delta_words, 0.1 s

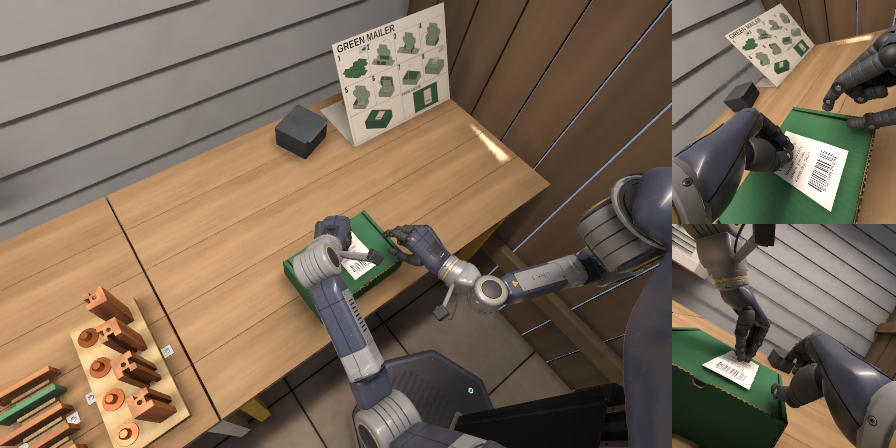R 182 777 411, -58 67 46, -44 -74 51, 16, tips 15 25 125, 15 68 125, 7 43 74, -10 40 66, -21 39 59. L 81 802 419, 24 96 13, -5 15 -99, 0, tips 15 -41 125, 21 -51 126, 4 -48 124, -12 -49 120, -28 -53 110. Base. Camera 896, 6 86 51, 100 -7 0

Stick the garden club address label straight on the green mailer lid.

R right 1 down 10 away 4 ccw 1 open 1t500500500i500500500m500500500r500500500l500500500 L down 6 near 1 tipnear 1 tipright 1t500496499i500503499m500499500r500497501l500500500 B500500500
